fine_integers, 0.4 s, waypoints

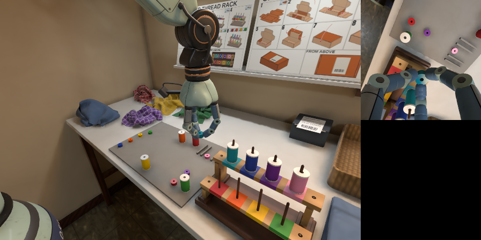R 433 -166 972, 0 0 -100, 100 0 0, 15, tips 0 -14 146, 14 8 146, -14 8 146. Base. Camera 108 -431 1228, 62 64 -46, 69 -72 -8
43296,-16643,97157,-22230,-22198,-69,1488,0,-1396,14602,1388,788,14608,-1422,819,14588,0,0,0

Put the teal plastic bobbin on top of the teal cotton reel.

45470,-24443,99504,-22295,-22096,237,15,0,-624,14220,282,251,14010,-387,181,13993,-67,15,-1
